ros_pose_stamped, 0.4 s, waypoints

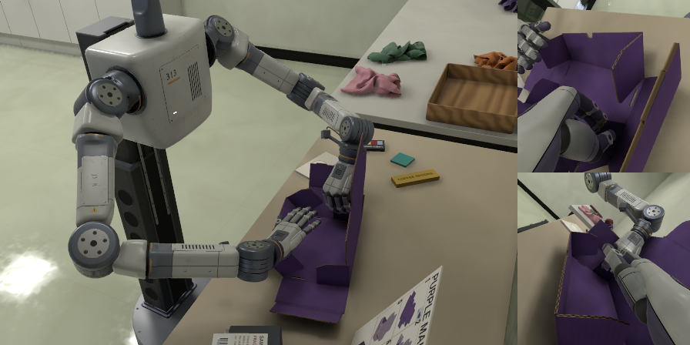R 486 -101 65, 10 47 -88, -7 88 47, 30, tips 56 104 74, 27 144 97, 4 153 102, -18 145 97, -39 121 88. L 516 123 48, 18 10 -98, 27 95 15, 0, tips 19 -43 122, 19 -56 124, 6 -50 124, -12 -47 120, -28 -53 109. Base. Camera 946 -924 964, -45 68 -57, 86 51 -7
right_pose: {position: {x: 0.4863, y: -0.1010, z: 0.0655}, orientation: {x: -0.023, y: 0.968, z: 0.242, w: 0.056}}
right_gripper: {position: 0.0296}
right_thumb: {thumb_x: 0.0563, thumb_y: 0.1039, thumb_z: 0.0741}
right_index: {index_x: 0.0267, index_y: 0.1436, index_z: 0.0968}
right_middle: {middle_x: 0.0042, middle_y: 0.1535, middle_z: 0.1018}
right_ring: {ring_x: -0.0176, ring_y: 0.1445, ring_z: 0.0971}
right_little: {little_x: -0.0391, little_y: 0.1206, little_z: 0.0883}
left_pose: {position: {x: 0.5156, y: 0.1231, z: 0.0480}, orientation: {x: 0.142, y: 0.985, z: 0.063, w: 0.080}}
left_gripper: {position: 0.0000}
left_thumb: {thumb_x: 0.0192, thumb_y: -0.0430, thumb_z: 0.1218}
left_index: {index_x: 0.0192, index_y: -0.0564, index_z: 0.1239}
left_middle: {middle_x: 0.0058, middle_y: -0.0499, middle_z: 0.1242}
left_ring: {ring_x: -0.0121, ring_y: -0.0471, ring_z: 0.1197}
left_little: {little_x: -0.0280, little_y: -0.0535, little_z: 0.1093}
base: {forward: 0.0000, left: 0.0000, turn_left: 0.000}

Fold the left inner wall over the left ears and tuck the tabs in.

right_pose: {position: {x: 0.4868, y: -0.1010, z: 0.0651}, orientation: {x: -0.023, y: 0.968, z: 0.242, w: 0.056}}
right_gripper: {position: 0.0295}
right_thumb: {thumb_x: 0.0559, thumb_y: 0.1041, thumb_z: 0.0740}
right_index: {index_x: 0.0265, index_y: 0.1432, index_z: 0.0971}
right_middle: {middle_x: 0.0045, middle_y: 0.1538, middle_z: 0.1012}
right_little: {little_x: -0.0395, little_y: 0.1229, little_z: 0.0849}
left_pose: {position: {x: 0.5173, y: 0.1254, z: 0.0451}, orientation: {x: 0.177, y: 0.979, z: 0.061, w: 0.079}}
left_thumb: {thumb_x: 0.0168, thumb_y: -0.0738, thumb_z: 0.1038}
left_index: {index_x: 0.0191, index_y: -0.0347, index_z: 0.1130}
left_middle: {middle_x: 0.0051, middle_y: -0.0402, middle_z: 0.1186}
left_ring: {ring_x: -0.0123, ring_y: -0.0474, ring_z: 0.1197}
left_little: {little_x: -0.0279, little_y: -0.0534, little_z: 0.1093}
